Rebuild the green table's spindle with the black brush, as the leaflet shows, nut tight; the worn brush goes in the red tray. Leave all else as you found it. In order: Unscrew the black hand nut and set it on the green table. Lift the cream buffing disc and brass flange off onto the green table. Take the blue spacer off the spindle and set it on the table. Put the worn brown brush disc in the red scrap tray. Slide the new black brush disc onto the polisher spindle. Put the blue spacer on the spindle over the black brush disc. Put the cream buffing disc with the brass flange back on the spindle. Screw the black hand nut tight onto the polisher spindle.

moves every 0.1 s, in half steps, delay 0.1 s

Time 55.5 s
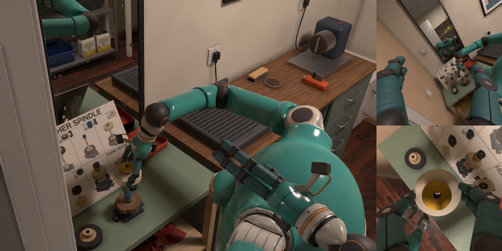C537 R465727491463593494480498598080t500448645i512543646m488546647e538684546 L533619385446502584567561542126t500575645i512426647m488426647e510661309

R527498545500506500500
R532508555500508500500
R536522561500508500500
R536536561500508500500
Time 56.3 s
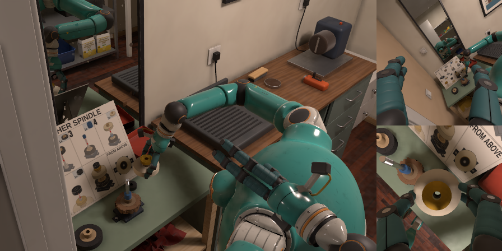C537 R479740515462593498491498600080t500448645i512543646m488546647e559689560 L533618385446502584567561542126t500575645i512426647m488426647e510661309

R532572555500508500500e552526517
R525570545500510500500e542524509
R519570531500508500500
R511558518500506500500
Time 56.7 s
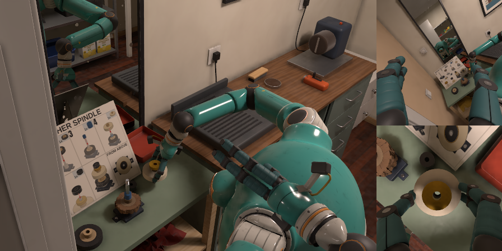C537 R486756526463593500497499600080t500448645i512543646m488546647e570695564 L533618385446502584567561542126t500575645i512426647m488426647e510661309

R506554508500506500500
R502538502
R500526500
R500514500
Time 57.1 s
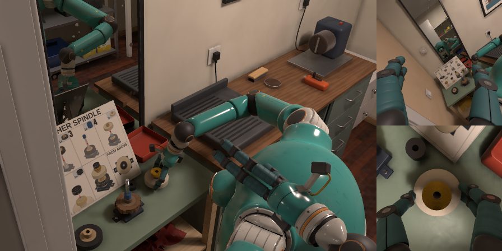C537 R487766528462593502500499600080t500448645i512543646m488546647e573701563 L533619385446502584567561542126t500575645i512426647m488426647e510661309

R500508500
hold
hold
hold
Rt500507500i500495500m500495500
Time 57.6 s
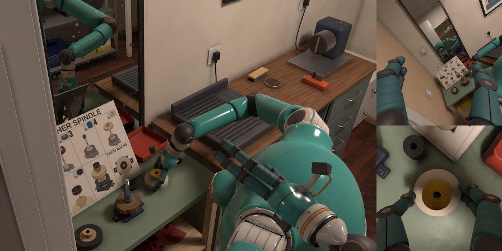C537 R486768528462593502501498600080t500448645i512543646m488546646e573702562 L533619385446502584567561542126t500575645i512426647m488426647e510661309

Rt500501500i500500501m500500501
Rt500498500i500502500m500502500
R500500500t500497500i500503500m500503500
R500494502498500502500t500497500i500504499m500504500
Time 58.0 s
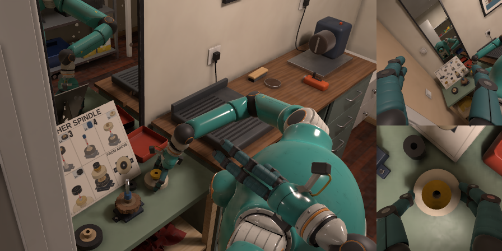C537 R486768527462593502500498600083t500445645i512544647m488547646e573702562 L533619385446502584567561542126t500575645i512426647m488426647e510661309

R502482500498498508500t500494500i500511500m500509500
R500464496500494514500t500496500
R498450492501490520500t500499500
R489442476501488522500t500502500m500502500e512480510
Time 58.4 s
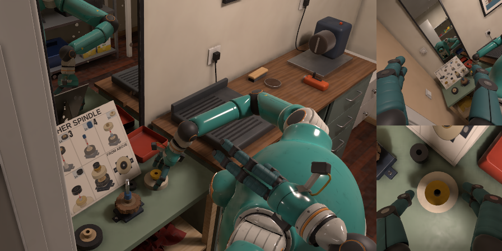C537 R486762527455589501498498600097t500441645i512554647m488554647e576701563 L533618385446502584567561542126t500575645i512426647m488426647e510661309

R483444458503490520500
R470448437502490516500
R464454421502488510500t500501500
R460456415504488502500
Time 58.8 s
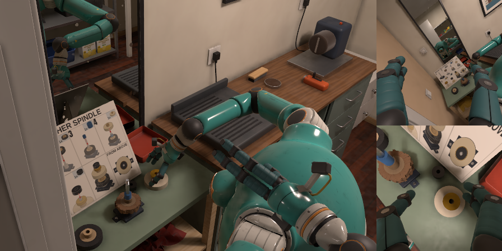C537 R481750516444583498490495599096t500443645i512555647m488556647e574699564 L533618385446502584567561542126t500575645i512426647m488426647e510661309

R458458415504488496500e411490464
R458462417504488490500e407480459
R458470425504488486500e409476453
R460484439503488480500
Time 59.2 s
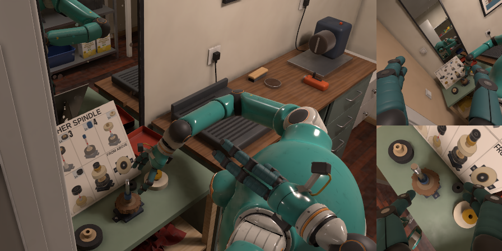C537 R472741498448585495480493598095t500443645i512555647m488556647e556698556 L533618385446502584567561542126t500575645i512426647m488426647e510661309

R465498457503490478500
R473506477503492482500
R482508491502492486500
R492506498500496490500
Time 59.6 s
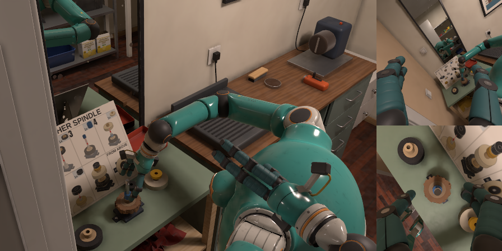C537 R465741490461592494472494596095t500443645i512555647m488556647e541694546 L533619385446502584567561542126t500575645i512426647m488426647e510661309

hold
hold
R500510500500500502500t500504500i500496500m500496500
R500522500t500512500i500489500m500488500
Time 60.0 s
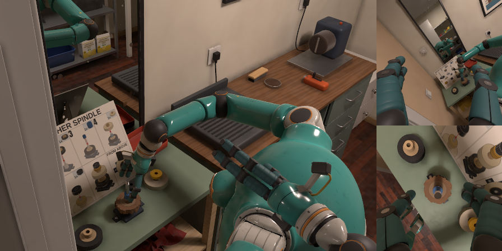C537 R464742490464593494471495596095t500443645i512555647m488556647e539693545 L533618385446502584567561542126t500575645i512426647m488426647e510661309

R500532500500498502500i500489500m500488500
R498534502t500509500i500489500m500488500
R500528500t500505500i500488500m500488500
R500516500t500504500i500488500m500488500
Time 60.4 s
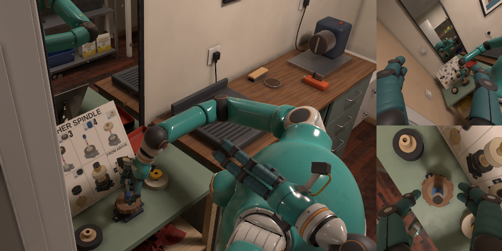C537 R464749490463593494470495595071t500455645i512543647m488543647e541697545 L533619385446502584567561542126t500575645i512426647m488426647e510661309

Rt500505500i500488500m500488500
R500502500t500508500i500488500m500488500
Rt500512500i500488500m500488500
Rt500512500i500487500m500488500
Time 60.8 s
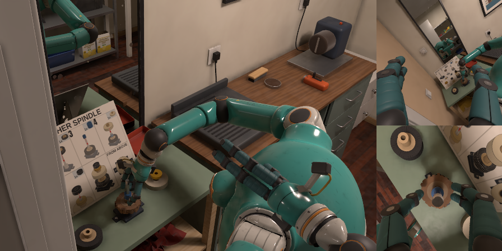C537 R464750490463593494470495595050t500462645i512529647m488528647e541698544 L533618385446502584567561542126t500575645i512426647m488426647e510661309

Rt500512500i500487500m500488500
Rt500512500i500488500m500488500
Rt500512500i500494500m500495500
Rt500512500i500495500m500495500
